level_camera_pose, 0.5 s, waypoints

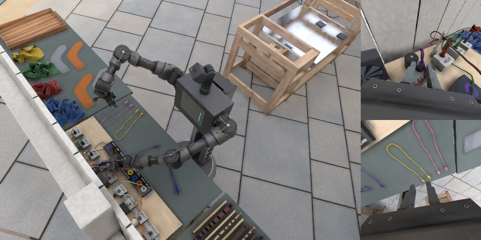R -323 1503 1119, 30 94 17, -49 0 87, 28. L -370 1665 725, -89 45 5, 6 0 100, 27. Base. Camera 1745, 8 83 56, 100 -9 0
R419876530530594517451500587028 L408916431411545505506500600027 B500500500

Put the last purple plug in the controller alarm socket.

R440883516537591519453501588031 L425893429435568533538492592027
